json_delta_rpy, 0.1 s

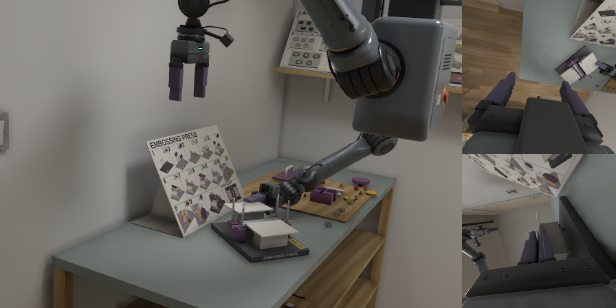R 426 -70 931, 27 96 2, 0 2 -100, 9. L 432 315 1300, 0 0 -100, 0 -100 0, 94. Base. Camera -241 1388 1459, 44 -87 -23, -88 -47 8

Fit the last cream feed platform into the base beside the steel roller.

{"right": {"position": {"x": 0.1, "y": -0.4, "z": -2.8}, "grip": 0.00}}
